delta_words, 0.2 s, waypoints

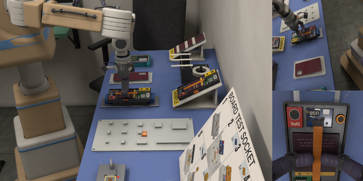R -85 759 1250, 1 100 3, 7 -3 100, 8, tips 0 -13 129, 0 11 130. L -236 499 1537, 17 67 -73, -93 35 11, 126, tips 0 75 146, 0 -74 147. Base. Camera 800, -3 51 86, 100 6 0

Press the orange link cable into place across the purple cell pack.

R right 0 open 17t500490501i500509500 L right 0 tipaway 0 B500500500
